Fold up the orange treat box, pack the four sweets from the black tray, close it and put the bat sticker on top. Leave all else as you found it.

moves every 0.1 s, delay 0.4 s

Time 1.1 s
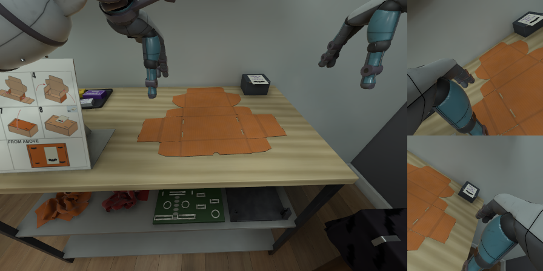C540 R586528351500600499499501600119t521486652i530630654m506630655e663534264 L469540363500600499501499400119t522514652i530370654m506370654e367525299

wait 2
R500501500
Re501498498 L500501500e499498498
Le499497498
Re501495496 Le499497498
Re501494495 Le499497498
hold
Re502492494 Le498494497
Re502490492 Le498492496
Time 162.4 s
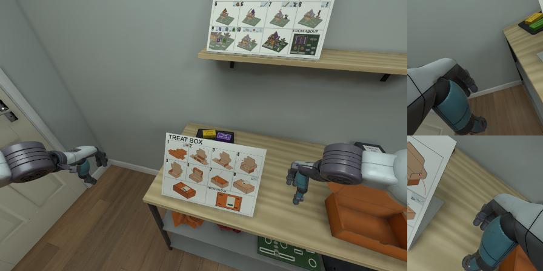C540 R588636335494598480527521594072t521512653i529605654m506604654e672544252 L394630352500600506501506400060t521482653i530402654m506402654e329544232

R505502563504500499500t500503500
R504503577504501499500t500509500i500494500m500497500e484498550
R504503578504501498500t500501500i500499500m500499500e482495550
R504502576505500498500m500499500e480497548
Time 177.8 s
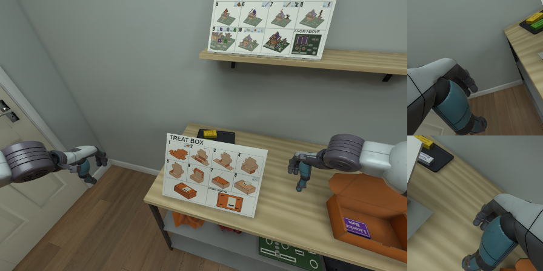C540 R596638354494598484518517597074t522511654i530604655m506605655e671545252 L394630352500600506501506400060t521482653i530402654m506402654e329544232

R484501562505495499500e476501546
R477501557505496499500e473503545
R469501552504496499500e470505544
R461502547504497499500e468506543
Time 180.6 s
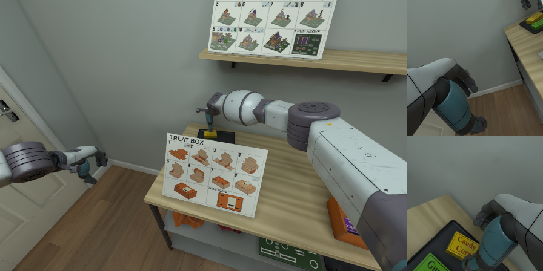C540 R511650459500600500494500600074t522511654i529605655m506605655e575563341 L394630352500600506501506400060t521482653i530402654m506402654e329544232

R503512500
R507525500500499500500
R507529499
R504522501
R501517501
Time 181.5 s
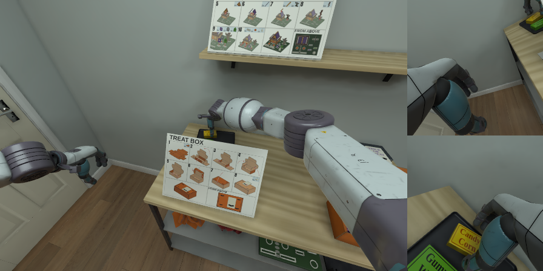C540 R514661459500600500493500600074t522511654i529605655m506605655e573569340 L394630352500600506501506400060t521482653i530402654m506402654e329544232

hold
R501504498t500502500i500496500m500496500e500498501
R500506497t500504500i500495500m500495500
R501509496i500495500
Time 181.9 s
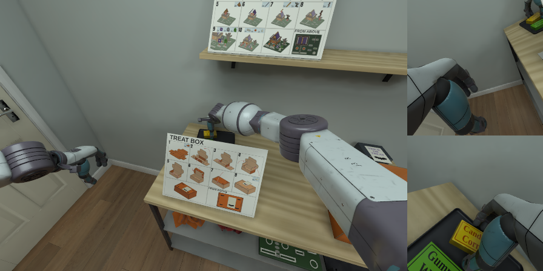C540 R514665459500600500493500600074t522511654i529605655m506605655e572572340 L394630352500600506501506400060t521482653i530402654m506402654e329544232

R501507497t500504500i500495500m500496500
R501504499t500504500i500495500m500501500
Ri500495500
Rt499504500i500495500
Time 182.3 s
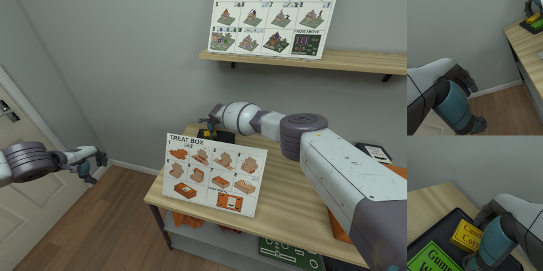C540 R514666459500600501493499600069t522512654i529602655m506602654e572572340 L394630352500600506501506400060t521482653i530402654m506402654e329544232

Rt499505500i500495500
Ri500495500
Rt500505500i500495500
Rt500505500i500495500
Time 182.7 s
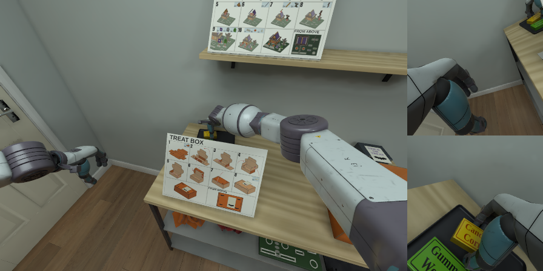C540 R514668458500600500493500600062t522515654i529596655m506599654e572573340 L394630352500600506501506400060t521482653i530402654m506402654e329544232

Rt500501500i500499500
Rt500504499i500497499m500499500
Rt501508499i500495499m500498500
Rt501512499i500493499m500497500
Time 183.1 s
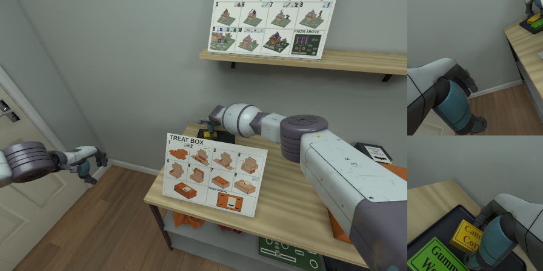C540 R514668458500600500493500600057t521518654i529592655m506599654e572573340 L394630352500600506501506400060t521482653i530402654m506402654e329544232

Rt501511499
Rt501511499i500492499m500497500
R500501500t501511499i500491499m500497500
R500495500
R500488500
R500481501i500489499
R500481500
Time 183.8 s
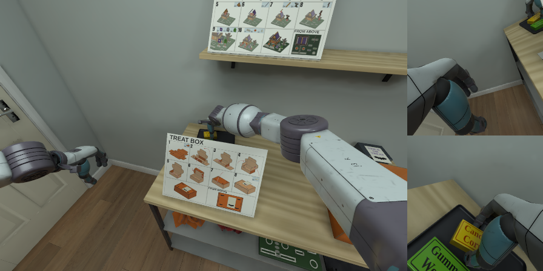C540 R514668458500600500493500600052t521521653i530591655m506595654e572573340 L394630352500600506501506400060t521482653i530402654m506402654e329544232

R500490499
hold
hold
hold
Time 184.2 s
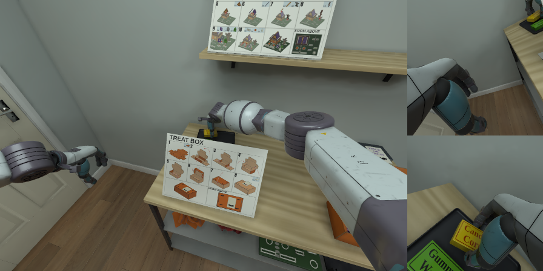C540 R514662457500600500493500600051t521521653i530591655m506594654e575570339 L394629352500600506501506400060t521482653i530402654m506402654e329544232

R501473503e506483503
R502448503e514469504
R510443497e525467500
R520462486499501500500e535477495
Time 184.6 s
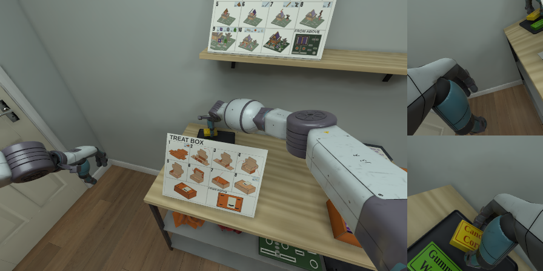C540 R514661457500600500493500600051t521521653i530591656m506594654e576569340 L394630352500600506501506400060t521482653i530402654m506402654e329544232

R537481476498501500500e550484488
R549492467498501501500e561487480
R556498462498502501500e565490474
R556500460498502501500t503511499i499490498e561493471
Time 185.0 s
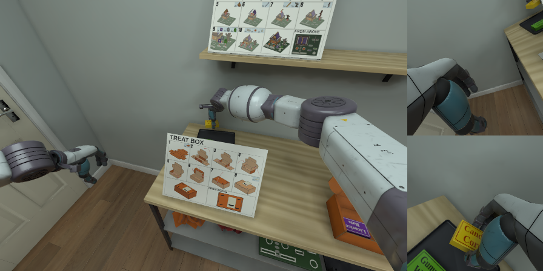C540 R517642457500600501493499600051t521521653i530591656m506594654e582559341 L394630352500600506501506400060t521482653i530402654m506402654e329544232

R556501459497502501500e558495468
R555497460e555493464
R555500459497501501500e551494462
R556501459497502501500e548494460
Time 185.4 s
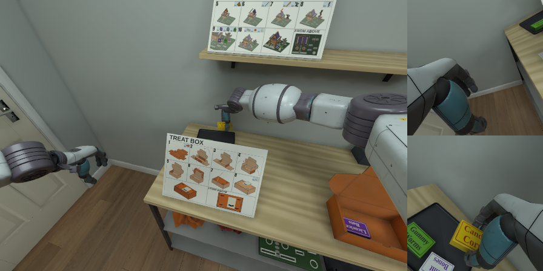C540 R537639442500600499496501600051t521521653i530591656m506594654e606552332 L394630352500600506501506400060t521482653i530402654m506402654e328544232

R557501460497502500500e545494458
R555501459497502500500e542495456
R550501457497502501500e539495455
R544501453497503501500e535495454
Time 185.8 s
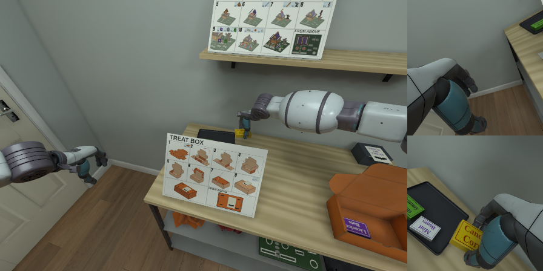C540 R558638427499600498498502600051t522521654i530591655m506594654e631550317 L394630352500600506501506400060t521482653i530402654m506402654e329544232

R535500449497504501500e532496453
R527499445496504500500e528496454
R518502439495505500500e525498455
R510500436495506501500e522496455
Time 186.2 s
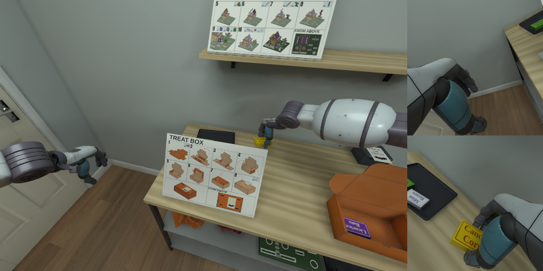C540 R581638409498600495501505600051t522521654i530591655m506594654e649548298 L394630352500600506501506400060t521482653i530402654m506402654e329544232

R507500434495506501500
R506500433495506501500
R507502433495506500500
R510501435496506500500
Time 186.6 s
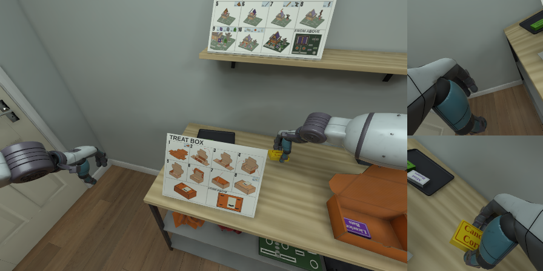C540 R594638381496599490508510599051t522521654i530591655m506594654e662546277 L394630352500600506501506400060t521482653i530402654m506402654e329544232

R517500440498507500500
R526501445499507499500
R538502451502507498500
R547502458505507497500e502493429
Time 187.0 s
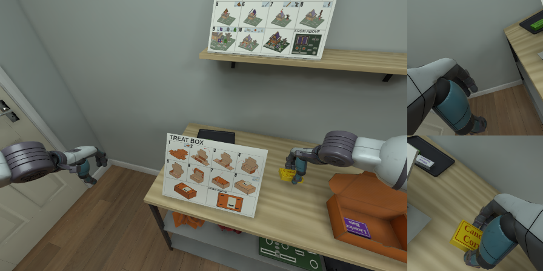C540 R597638353495599485517516597051t522521654i530591655m506594654e670546257 L394630352500600506501506400060t521482653i530402654m506402654e329544232

R554502464505507497500e498494427
R559502469505505497500
R562502473504503498500
R562502476503502499500e488490445
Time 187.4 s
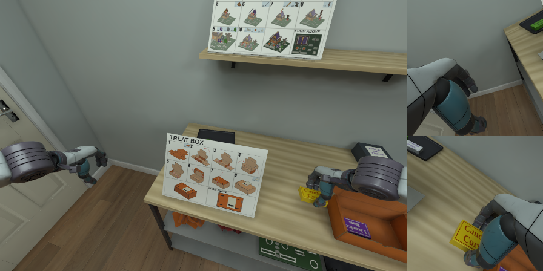C540 R610639330495599488528513595051t522521654i530591655m506594654e674544230 L394630352500600506501506400060t521482653i530402654m506402654e329544232

R563502478502501499500e488489454
R563502479502501499500e488489463
R562502481502501499500e490488472
R557507483502500499500e493489482
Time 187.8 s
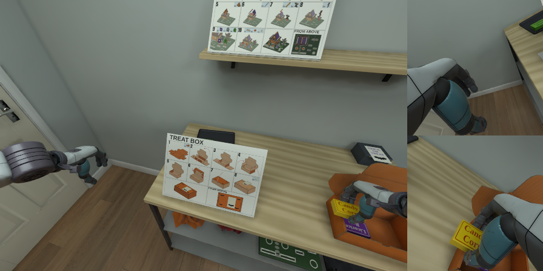C540 R636640318498600496534505594051t522521654i530591655m506594654e671540200 L394630352500600506501506400060t521482653i530402654m506402654e329544232

R542517489t501511499
R525529494
R512538499
R505541502e506520515
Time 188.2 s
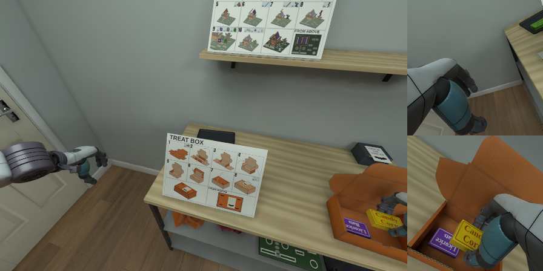C540 R663641309499600499536501593051t522521654i530591655m506594654e666536183 L394630352500600506501506400060t521482653i530402654m506402654e329544232

R502536503
R501529502501500499500
R500522500
R500516500
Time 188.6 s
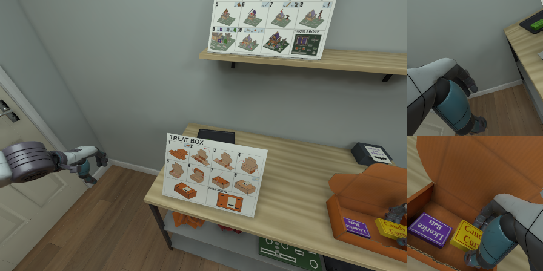C540 R674654306499600499535501594051t521521654i530591655m506594654e667536185 L394630352500600506501506400060t521482653i530402654m506402654e329544232

R499508500
hold
hold
hold
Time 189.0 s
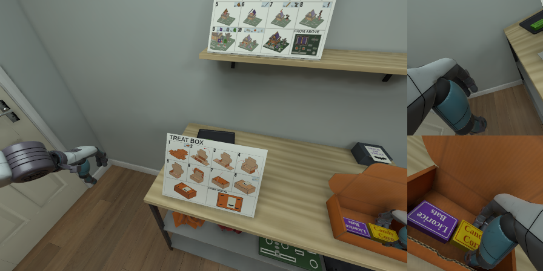C540 R674666307500600500535500594051t521521654i530591655m506594654e669543191 L394630352500600506501506400060t521482653i530402654m506402654e329544232

Rt501508499i500493499
Rt500503500i500498500
Rt500499500i500501500
Rm500501500
Rt500499500i500501500m500502500
Rt500499500i500501500
Rt500497500i500503500m500504500
Rt501493499i500509499m500507500
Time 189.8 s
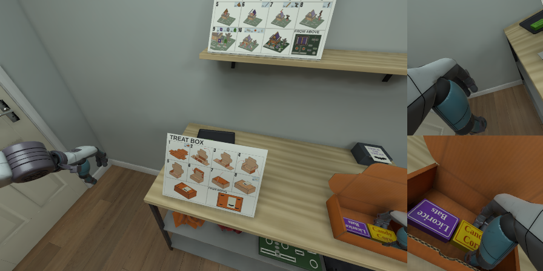C540 R674667307500600501535499594053t521519654i529592655m506594654e669544191 L394630352500600506501506400060t521482653i530402654m506402654e329544232

Rt501491499i500514499m500508500
Ri500513499m500504500
Rt500497500i500509499
Ri500501500
Ri500496501
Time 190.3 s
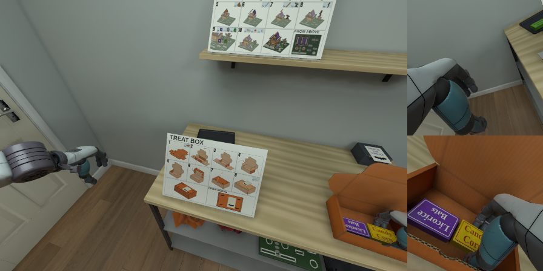C540 R674667307500600501535499594063t521515653i529597655m506600654e669544191 L394630352500600506501506400060t521482653i530402654m506402654e329544232

Rt500503501
R500497500t500507500m500499500
R499481499t501513500i500493500m500497500
R498462499t501519498i500490499m500494499
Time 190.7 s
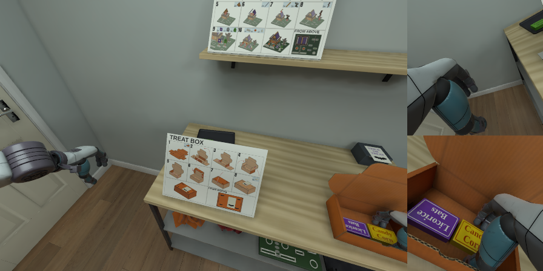C540 R674668307500600500535500594074t521510653i529607654m506602654e669544191 L394630352500600506501506400060t521482653i530402654m506402654e329544232

R496453499t500497500i501500500m500501500e494478483
R492454500e493481483
R480462504499499501500e495489489
R467473509i500502500e499497497
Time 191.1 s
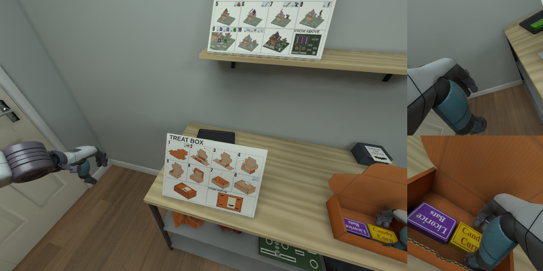C540 R674662307500600500535500594060t522520653i529600655m506600654e668542190 L394630352500600506501506400060t521482653i530402654m506402654e328544232

R450484516498499501500e504507508
R437494519e508513522
R431497521497500501500e511514534
R431495523497500501500e513512543
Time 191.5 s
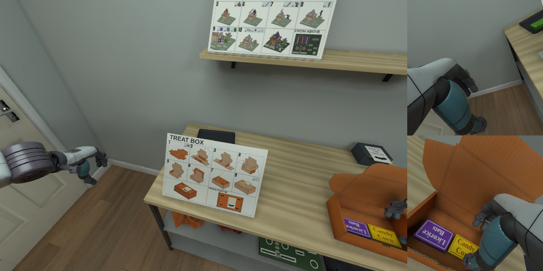C540 R668643308500600500535500594066t521515653i530602655m506602654e666534183 L394630352500600506501506400060t521482653i530402654m506402654e329544232

R432497525496499501500e514511555
R434497527495498502500
R436498531494497503500
R440498536493497503500
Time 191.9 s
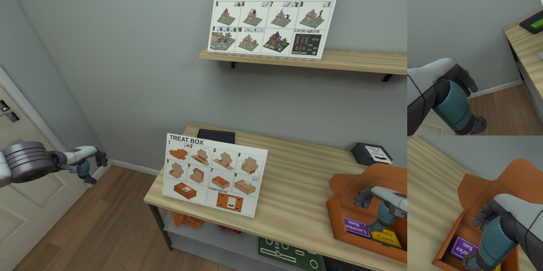C540 R640640316499600496535504594067t521514653i530602655m506602654e669539191 L394630352500600506501506400060t521482653i530402654m506402654e329544232

R450498544494497503500
R461498552496496502500
R472499559499496501500
R481499564502496500500e485500563
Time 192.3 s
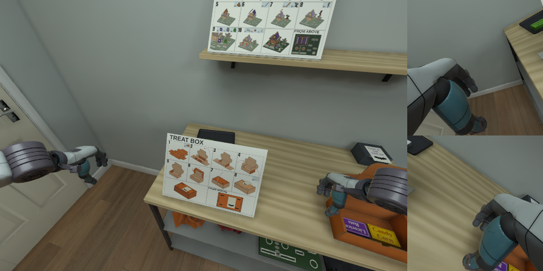C540 R612639328496599489531512594067t522514653i530602655m506602654e674543219 L394630352500600506501506400060t521482653i530402654m506402654e329544232

R488499567504496500500
R492498570505497499500
R491500568505497499500
R487501565506497499500e477502547
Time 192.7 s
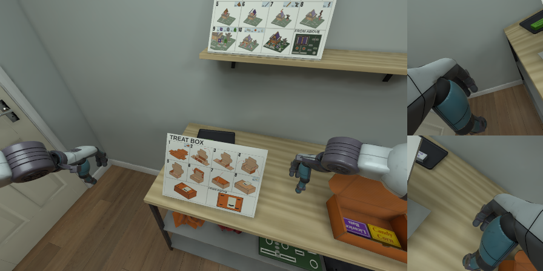C540 R596639351494598483526517595068t522514653i530602655m506602654e671546252 L394630352500600506501506400060t521482653i530402654m506402654e329544232

R479502559505498499500e475502547
R471502552505498499500e472504546
R461504543504498499500e470506544
R454502538504498499500e467506543
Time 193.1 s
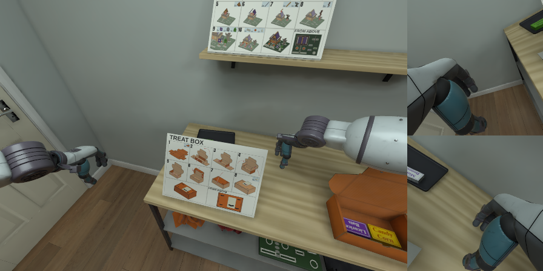C540 R592638377496599488522513597068t522514653i530602655m506602654e663547276 L394630352500600506501506400060t521482653i530402654m506402654e329544232

R447505532503499499500e463508543
R443506529503499499500e460509542
R442505528e457508540
R441505527502499499500e455508538
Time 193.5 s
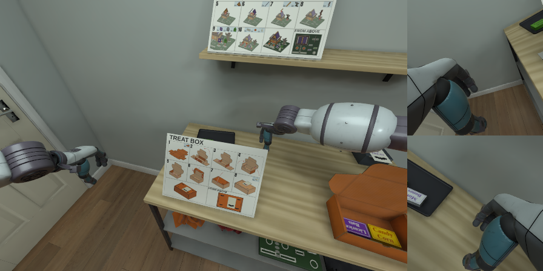C540 R576639403497600493518507598068t522514653i530602655m506602654e650548297 L394629352500600506501506400060t521482653i530402654m506402654e329544232

R441504527e452508535
R441505527502499499500e450509533
R441504528503499500500e448508530
R441507527503499500500e446510527
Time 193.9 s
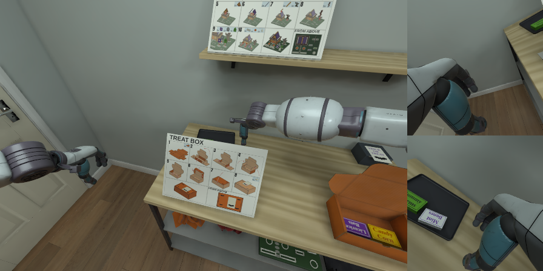C540 R551641416499600495517505598068t522514653i530602655m506602654e632551315 L394630352500600506501506400060t521482653i530402654m506402654e329544232

R442505528e444509524
R445508525502499499500e444510520
R461518518e457515513
R479526510e473517505
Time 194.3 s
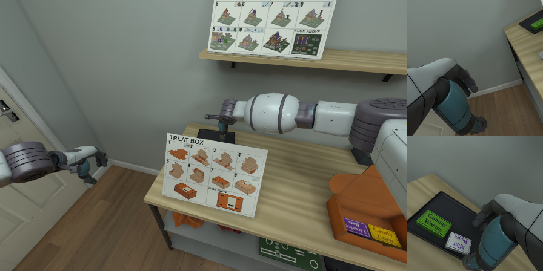C540 R525644428499600498516503599068t522514653i530602655m506602654e610555330 L394630352500600506501506400060t521482653i530402654m506402654e329544232

R494521504
R501506502
hold
hold
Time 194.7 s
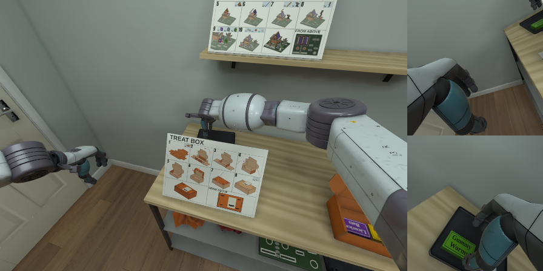C540 R505649437500600499515501599068t522514653i530602655m506602654e587559339 L394630352500600506501506400060t521482653i530402654m506402654e329544232

hold
hold
Re499494501
Re496484504
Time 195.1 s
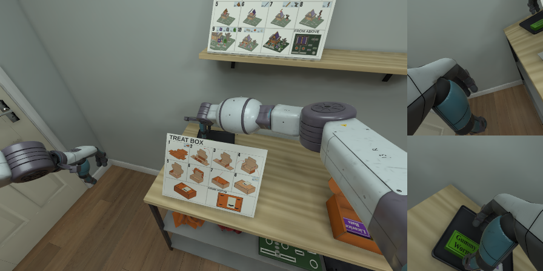C540 R504652438500600500515500599068t522514653i530602655m506602654e583562339 L394630352500600506501506400060t521482653i530402654m506402654e328544232

Re493476505
Re492474505
Re490474505
R499501499500500500500e488475505
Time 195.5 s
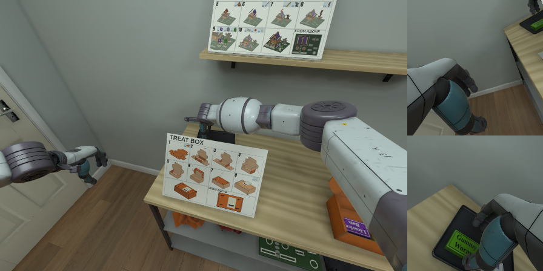C540 R504653438500600500515500599068t522514653i530602655m506602654e583561339 L394630352500600506501506400060t521482653i530402654m506402654e329544232

R500499500e490479503
Re494489502
R501500500
hold
